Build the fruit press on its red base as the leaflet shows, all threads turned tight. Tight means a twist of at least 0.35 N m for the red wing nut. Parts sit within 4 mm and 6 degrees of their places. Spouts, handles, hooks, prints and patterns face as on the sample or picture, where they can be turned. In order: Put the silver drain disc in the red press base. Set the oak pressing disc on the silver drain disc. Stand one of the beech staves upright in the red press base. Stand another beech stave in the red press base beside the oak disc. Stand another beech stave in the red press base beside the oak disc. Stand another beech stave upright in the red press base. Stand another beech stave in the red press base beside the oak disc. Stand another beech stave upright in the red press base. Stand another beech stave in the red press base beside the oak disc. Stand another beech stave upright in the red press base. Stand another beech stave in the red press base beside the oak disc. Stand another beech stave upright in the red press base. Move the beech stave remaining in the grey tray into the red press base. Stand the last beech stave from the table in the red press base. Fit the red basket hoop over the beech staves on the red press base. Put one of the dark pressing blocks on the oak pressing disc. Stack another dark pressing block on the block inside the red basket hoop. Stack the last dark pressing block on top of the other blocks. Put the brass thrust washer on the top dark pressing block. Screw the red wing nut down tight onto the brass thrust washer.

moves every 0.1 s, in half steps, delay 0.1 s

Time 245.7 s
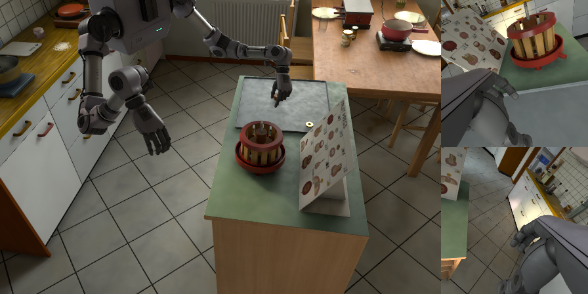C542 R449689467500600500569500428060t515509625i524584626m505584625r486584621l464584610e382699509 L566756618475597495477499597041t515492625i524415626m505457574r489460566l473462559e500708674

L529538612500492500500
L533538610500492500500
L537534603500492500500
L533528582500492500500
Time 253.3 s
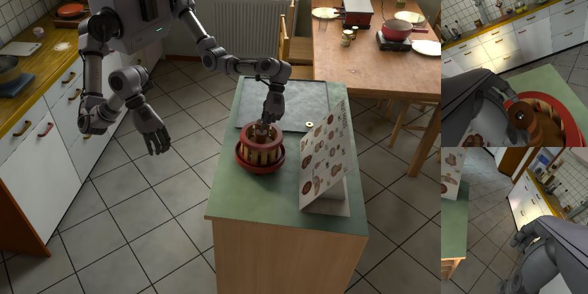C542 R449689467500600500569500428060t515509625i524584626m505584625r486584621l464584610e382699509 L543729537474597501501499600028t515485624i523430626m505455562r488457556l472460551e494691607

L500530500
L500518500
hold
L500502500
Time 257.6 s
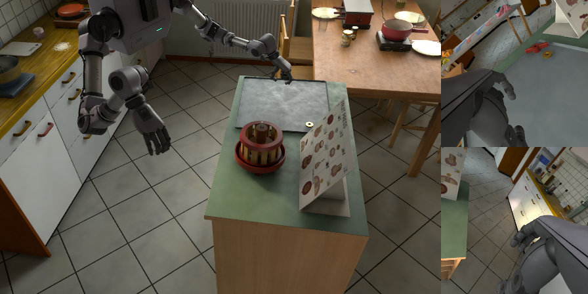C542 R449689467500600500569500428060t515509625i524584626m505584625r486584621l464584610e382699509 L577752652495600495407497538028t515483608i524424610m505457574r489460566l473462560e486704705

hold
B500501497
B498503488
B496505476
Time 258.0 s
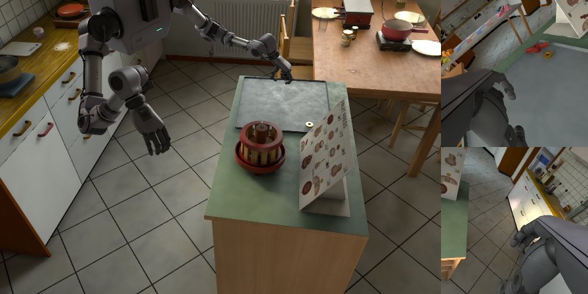C542 R449689467500600500569500427060t515509625i524584626m505584625r486584621l464584610e381699509 L577752651495600495407497538028t515483608i524424610m505457574r489460566l473462560e487704705

B494508462
B492510451
L500500500 B491513440
B490515432
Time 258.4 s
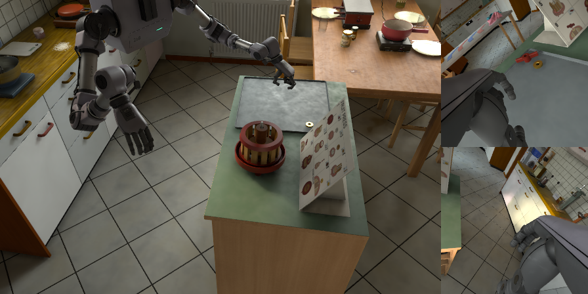C542 R433689467500600500561500421060t515509625i524584626m505584625r486584621l464584610e370699517 L580752638495600495412497547028t515483608i524424610m505457574r489460566l473462560e495704700

B489516426
B488517422
B488517421
B488517422
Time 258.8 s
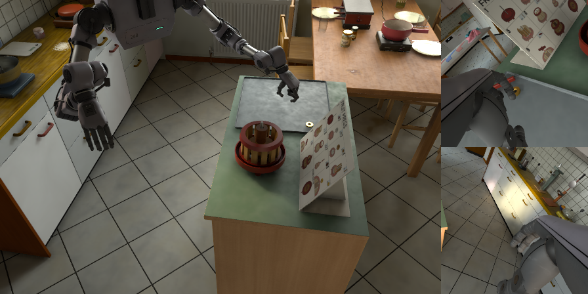C542 R401689474500600500543500410060t515509625i524584626m505584625r486584621l464584610e349699535 L580752610494600497423497564028t515483608i524424610m505457574r489460566l473462560e510704689

B489516427
B489515432
B491512441
B493510452
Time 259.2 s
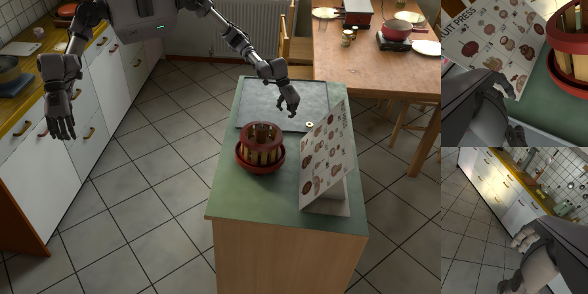C542 R369689488500600500522500402060t515509625i524584626m505584625r486584621l464584610e332699559 L573752581493600498439497580028t515483608i524424610m505457574r489460566l473462560e523704673

B494508463
B496505475
B498502489
L500500498
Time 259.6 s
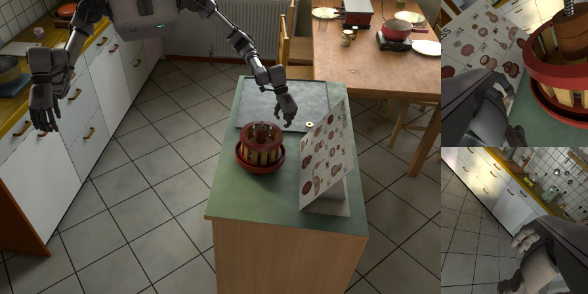C542 R354689498500600500511500401060t515509625i524584626m505584625r486584621l464584610e326699572 L568752567493600499449497586028t515483608i524424610m505457574r489460566l473462560e528704664

hold
hold
hold
hold
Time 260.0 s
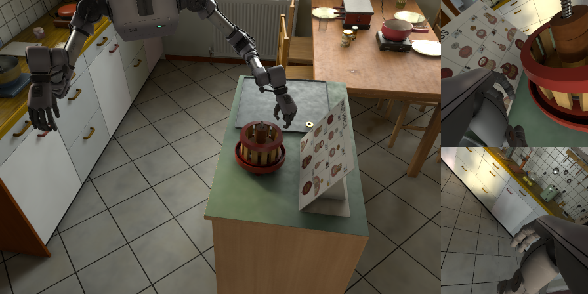C542 R353689498500600500510500401060t515509625i524584626m505584625r486584621l464584610e326699573 L567752566493600499449497586028t515483608i524424610m505457574r489460566l473462560e528704664

L518510514500494498500
L538520528500488498500
L560526545500480498500
L577528555500474496500
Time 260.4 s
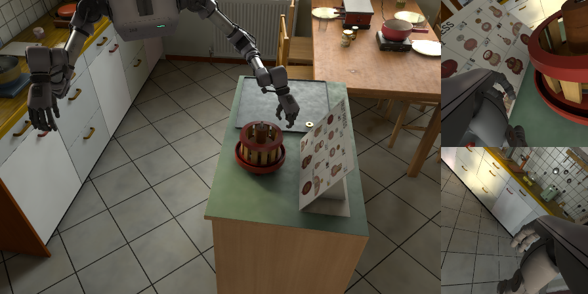C542 R353689498500600500510500401060t515509625i524584626m505584625r486584621l464584610e326699573 L573755570494600498444498583028t515483608i524424610m505457574r489460566l473462560e529703666

L584532562499474494500
L585534564499472494500
L587536566501470494500
L586540562501472494500
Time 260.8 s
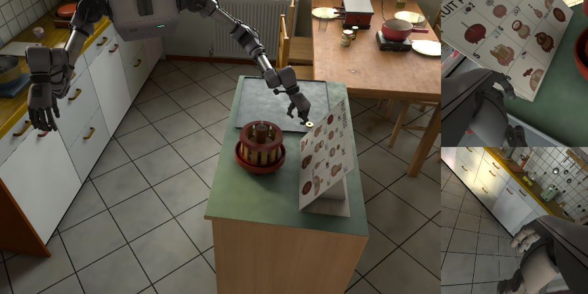C542 R353689498500600500510500401060t515509625i524584626m505584625r486584621l464584610e326699573 L591762583497600497429500570028t515483608i524424610m505457574r489460566l473462560e533698671

L580546559501472496500
L569552550501474496500
L547552534501478496500
L520546516500486496500
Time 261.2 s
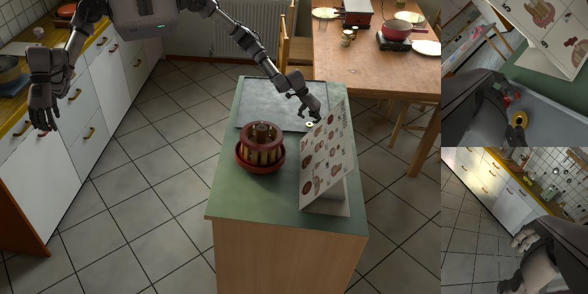C542 R353689498500600500510500401060t515509625i524584626m505584625r486584621l464584610e326699573 L607772595500600498416501555028t515483608i524424610m505457574r489460566l473462560e533699667

L506528503500492496500
L502512500
hold
hold
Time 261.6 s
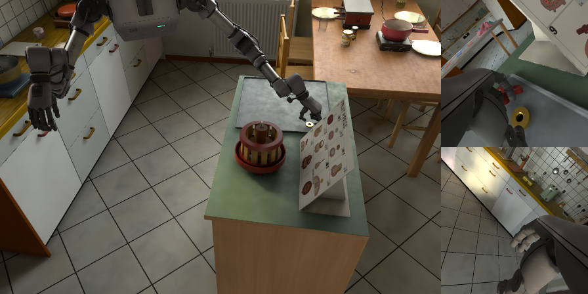C542 R353689498500600500510500401060t515509625i524584626m505584625r486584621l464584610e326699573 L609776595503600497414504551027t515483608i523426609m505457574r489460566l473462560e530702663

Li500497501
L497512506504500503500
L495518507i500496501
L495520509505498505500
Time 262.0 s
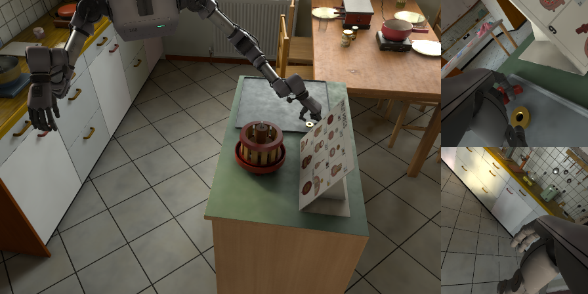C542 R353689498500600500510500401060t515509625i524584626m505584625r486584621l464584610e326699573 L609776596504600497414505551027t515483608i523426609m505457574r489460566l473462560e530702663

L500498502502498502500
Li500496502
hold
Li500500501
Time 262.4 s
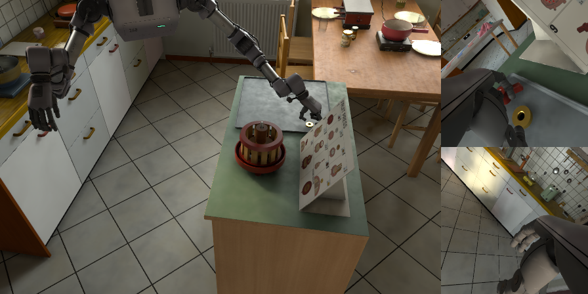C542 R353689498500600500510500401060t515509625i524584626m505584625r486584621l464584610e326699573 L609776596504600497414505551029t515483608i524422610m505457574r489460566l473462560e530702663

Li500501500
hold
Lt500495500i500504499
L498504500502500502500t500493500i499505499
Lt500494500
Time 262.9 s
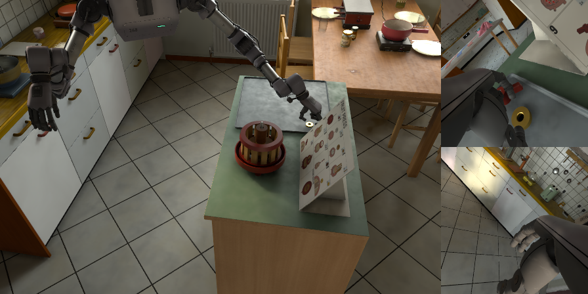C542 R353689498500600500510500401060t515509625i524584626m505584625r486584621l464584610e326699573 L609776596503600497414504551028t515483608i524422610m505457574r489460566l473462560e530702663

L498504502500500502500i499505500
Li500505500
Lt500499500i500505500
Lt500499500i500505500
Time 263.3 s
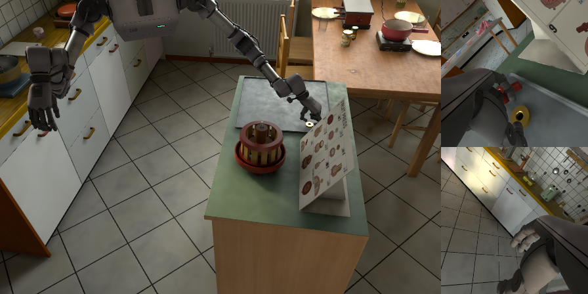C542 R353689498500600500510500401060t515509625i524584626m505584625r486584621l464584610e326699573 L609776596502600498414503551019t516477608i523428610m505457574r489460566l473462560e530702663

Lt500498500i500505500
Lt500498500i500505500
Lt500498500i500505500
Lt500498500i500505500
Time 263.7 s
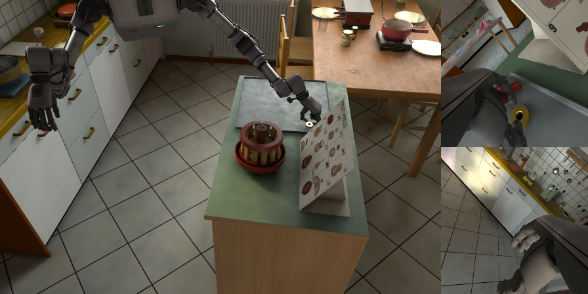C542 R353689498500600500510500401060t515509625i524584626m505584625r486584621l464584610e326699573 L609776596502600498414503551014t516475609i523434610m505457574r489460566l473462560e530702663

Lt500497500i500505500
Lt500497500i500505500
Lt500497500i500505500
Lt500496500i500505500
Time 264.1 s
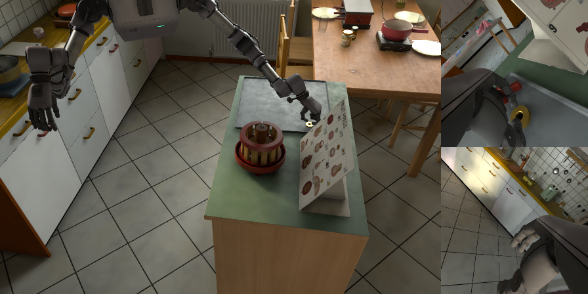C542 R353689498500600500510500401060t515509625i524584626m505584625r486584621l464584610e326699573 L609776596502600498414503551008t516472609i522440610m505457574r489460566l473462560e530702663

Lt500496500i500505500
Lt500496500i500505500
Lt500496500i500505500
Lt500496500i500504500
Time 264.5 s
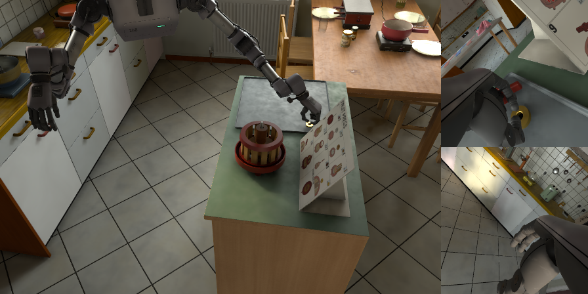C542 R353689498500600500510500401060t515509625i524584626m505584625r486584621l464584610e326699573 L609776596502600498414503551001t516467609i521446610m505457574r489460566l473462560e530702663

Lt500495500
Lt500495500
Lt500495500
Lt500495500
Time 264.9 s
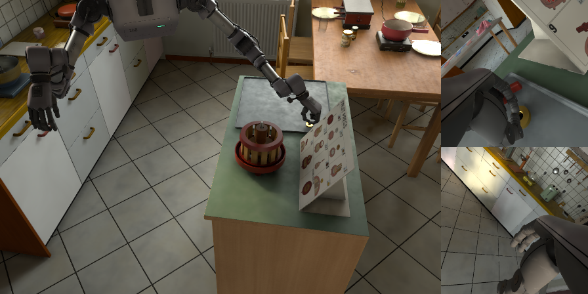C542 R353689498500600500510500401060t515509625i524584626m505584625r486584621l464584610e326699573 L609776596502600498414503551000t516462609i521450610m505457574r489460566l473462560e530702663

Lt500499499i500502499
Lt500497498i500503498m500500498r500500498l500500498
Lm500500497r500500497l500500497
L500494500i500503498m500500497r500500497
L500484500m500500497r500500497l500500498
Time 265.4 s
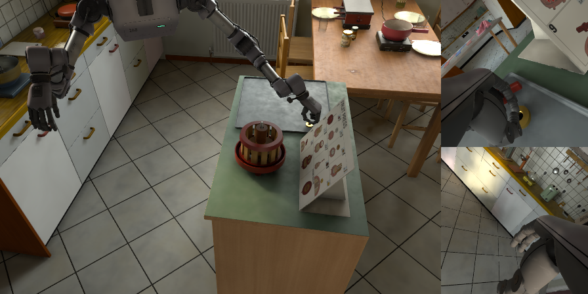C542 R353689498500600500510500401060t515509625i524584626m505584625r486584621l464584610e326699573 L609776596502600498414503551000t515460609i521450610m505457572r489460564l473462558e530702663

L500474500m500500497r500499498l500499498
L500466500r500499498
L500464500
L500466500
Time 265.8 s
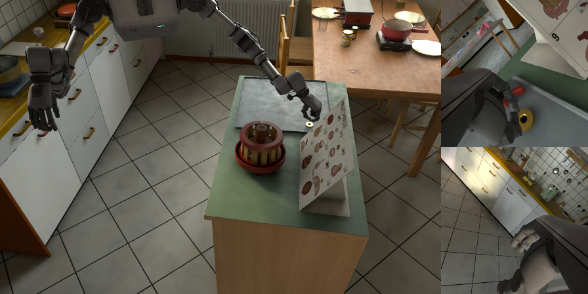C542 R353689498500600500510500401060t515509625i524584626m505584625r486584621l464584610e326699573 L609771596502600498414503551000t515460609i521450609m505456569r489459561l473462555e532700666

L500476500
L500488498
hold
L500500500
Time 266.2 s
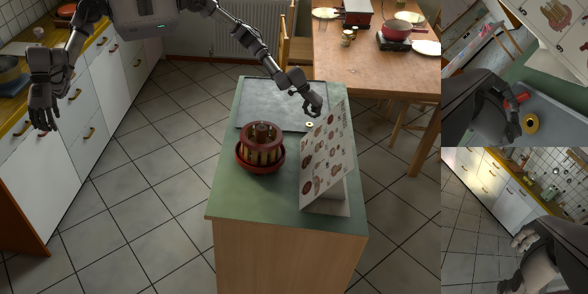C542 R353689498500600500510500401060t515509625i524584626m505584625r486584621l464584610e326699573 L609766596502600498414503551000t515460609i521450609m505457568r488459561l473462555e534696669

Lt501498499i500502499
L500504502500486500500t500500499i500499499
L498510500500464500500t500509501i501489501m500500502r500501502l500500502
L498514498500446502500t500519501i502477501m500500505r500501505l500501504
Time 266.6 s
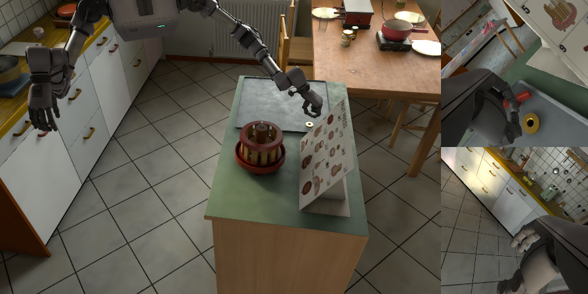C542 R353689498500600500510500401060t515509625i524584626m505584625r486584621l464584610e326699573 L609767596502600498411503545000t515461608i521449609m505457568r488459561l473462555e534697669

L498514498500440502500t500522500i502476500m500500506r500501505
L498514500500440500500t500515500m500500504
L498516500502440500500t500508500l500500501
L498516500502440500500t500502499i500498500
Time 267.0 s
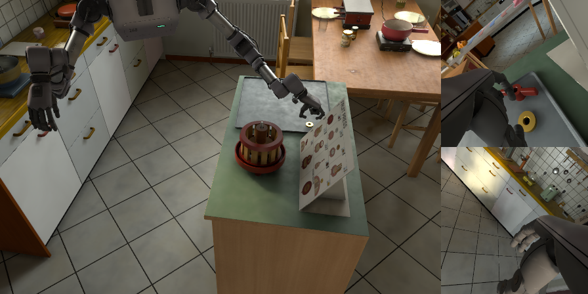C542 R353689498500600500510500401060t515509625i524584626m505584625r486584621l464584610e326699573 L608770596502600499400502502026t515482609i524425609m505457574r489460566l473462559e529704659

L498514500500440500500
L498516500500440500500
L498516498502440502500
L498514498502452502500
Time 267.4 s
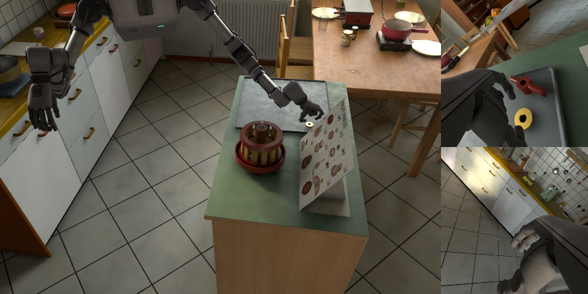C542 R353689498500600500510500401060t515509625i524584626m505584625r486584621l464584610e326699573 L608773596502600499408501460028t515483608i524424609m505457574r489460566l473462559e525707644

L498514500
L499516504
L498516502500500500500
L498510500
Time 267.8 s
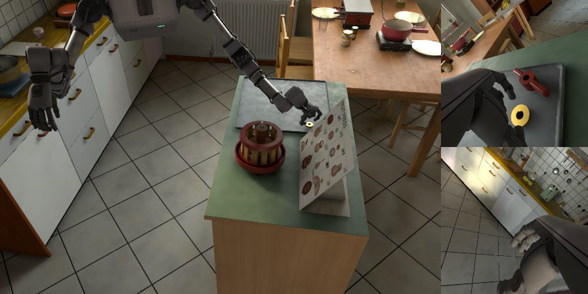C542 R353689498500600500510500401060t515509625i524584626m505584625r486584621l464584610e326699573 L607776596501600500416501446028t515483608i524424609m505457574r489460566l473462559e524706634

hold
L500502500
hold
hold
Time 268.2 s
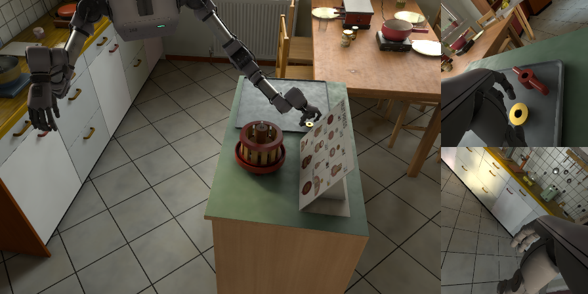C542 R353689498500600500510500401060t515509625i524584626m505584625r486584621l464584610e326699573 L607777596501600500416501446028t515483608i524424609m505457574r489460566l473462559e524706633

L500502500502500498500
L500504500
L500508498502500498500
L502510500
